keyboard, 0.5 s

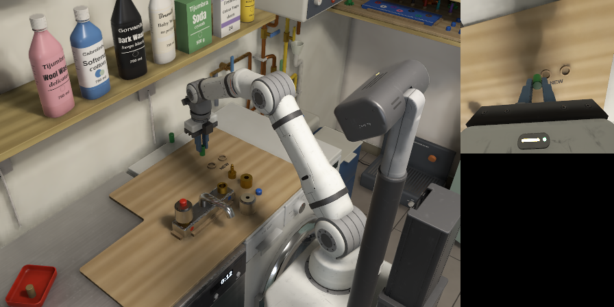R -100 1042 1409, 0 100 0, 73 0 68, 19. Base. Camera 1147, 0 61 80, 100 0 0

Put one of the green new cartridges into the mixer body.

> d43 r18 s105 x19
